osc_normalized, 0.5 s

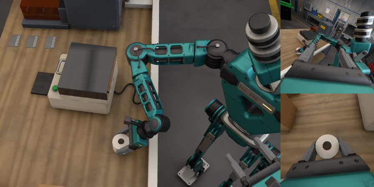R 503 -275 68, 53 -45 -72, -65 -76 0, 69. L 383 109 459, -30 -95 -13, -94 26 23, 78. Camera 849 174 1303, -38 -38 -84, -73 68 2

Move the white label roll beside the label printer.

[-0.267, -0.290, 0.610, -0.010, -0.023, 0.018, -0.25, -0.002, -0.019, -0.011, 0.008, 0.003, 0.006, 0.67]
